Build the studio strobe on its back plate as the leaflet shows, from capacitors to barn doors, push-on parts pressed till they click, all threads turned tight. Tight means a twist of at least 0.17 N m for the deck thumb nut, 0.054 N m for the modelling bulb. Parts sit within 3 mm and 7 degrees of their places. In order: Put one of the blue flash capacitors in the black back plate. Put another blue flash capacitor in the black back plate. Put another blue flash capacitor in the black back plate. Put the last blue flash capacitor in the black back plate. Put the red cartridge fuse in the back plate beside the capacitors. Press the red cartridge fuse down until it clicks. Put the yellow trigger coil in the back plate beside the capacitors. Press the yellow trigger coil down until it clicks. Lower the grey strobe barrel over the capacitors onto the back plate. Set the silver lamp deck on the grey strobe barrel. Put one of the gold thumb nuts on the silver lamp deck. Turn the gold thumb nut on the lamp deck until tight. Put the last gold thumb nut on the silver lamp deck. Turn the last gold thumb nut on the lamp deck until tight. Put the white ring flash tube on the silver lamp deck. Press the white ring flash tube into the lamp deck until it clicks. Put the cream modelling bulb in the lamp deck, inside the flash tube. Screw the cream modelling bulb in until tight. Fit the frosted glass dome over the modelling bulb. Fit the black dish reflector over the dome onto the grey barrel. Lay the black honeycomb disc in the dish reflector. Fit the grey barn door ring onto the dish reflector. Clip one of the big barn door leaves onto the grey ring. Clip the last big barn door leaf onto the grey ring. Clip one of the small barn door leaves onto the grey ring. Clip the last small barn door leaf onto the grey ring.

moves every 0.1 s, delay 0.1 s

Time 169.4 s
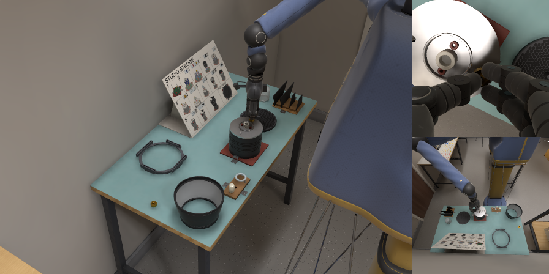C540 R550783625500600500508500600000t500490676i515511678m485512679e634643667

R501505499501544500500
R501505499500548500500e503509499
R501505499500548500500e501507499
R500505499500548500500e501507499
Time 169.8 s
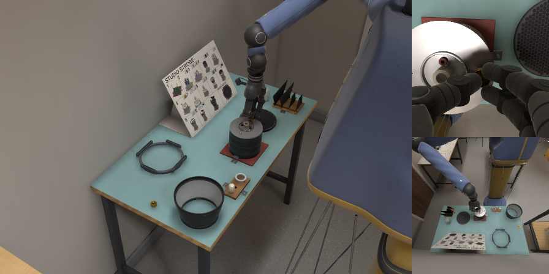C540 R550783625500600500562500579000t500490676i515511678m485512679e636646667

R501505499500548500500e503508499
R501505499500548500500e503508499
R501505498500548500500
R501505498500548500500
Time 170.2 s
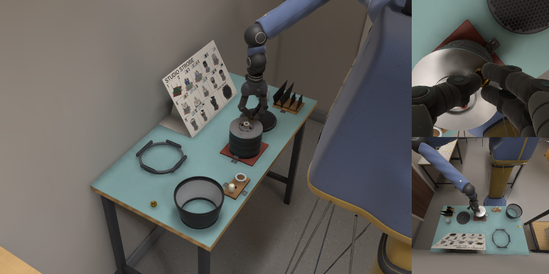C540 R550783625500600500599500517000t500490676i515511678m485512679e637647667

R500505498500548499500
R500505498500548499500e499508499
R501505498500548500500e501505499
R501505498500547500500
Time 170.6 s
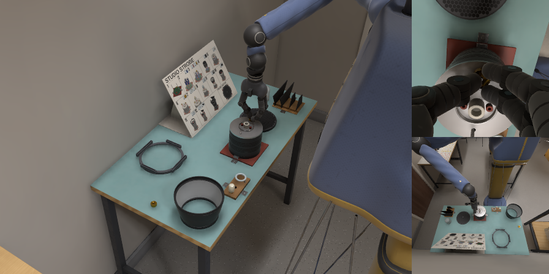C540 R550783625500600500584500446000t500490676i515511678m485512679e638650667

R501505498500541500500
R500505498500532500500
R500505498500526500500
R500505498500525500500
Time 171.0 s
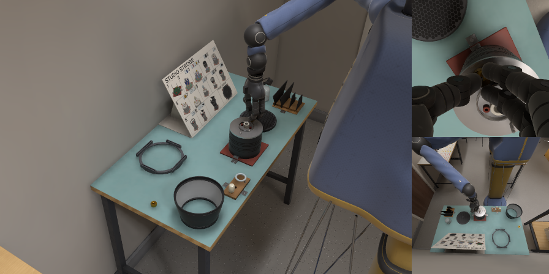C540 R550783625500600500538500408000t500490676i515511678m485512679e639652666

R500505498500525500500e500504499
R500505498500525500500e500504499
R500505498500525500500e501505499
R500505498500525500500e502506499
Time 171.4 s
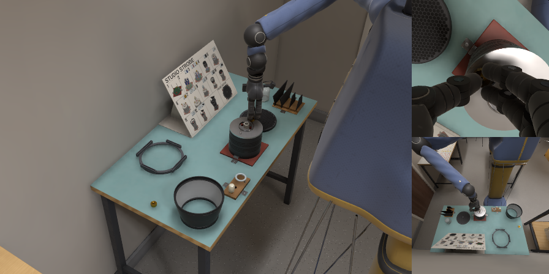C540 R550783625500600500507500400000t500490676i515511678m485512679e639653666

R500505498500525500500e502506499
R500505498500525500500e504504500
R500505498500524500500e504504500
R500505498500525500500e502506499
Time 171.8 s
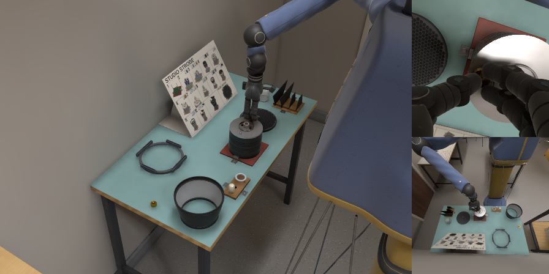C540 R550783625501600500465500406000t500490676i515511678m485512679e640654666

R500504498500525500500e502505499
R500504499500525501500e504504499
R500504499500525501500
R500504499500525500500
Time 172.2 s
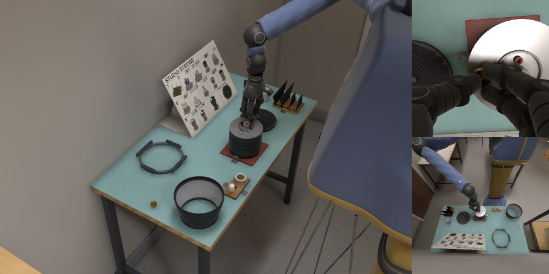C540 R550783625500600500433500425000t500490676i515511678m485512679e640654666

R500504499500526500500
R499504499500526500500
R499504499500518501500
R499504500500508501500
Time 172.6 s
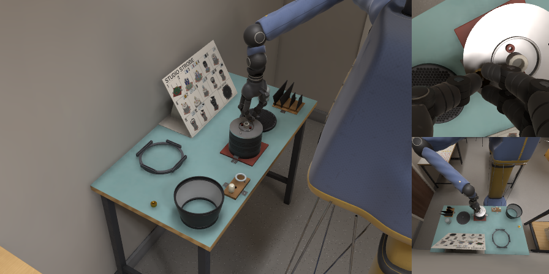C540 R550784625501600499411501455000t500490676i515510678m485512679e641656666

hold
hold
R499502500t500509496i500494497m500489495
R499500500t500501498i500501498m500497497
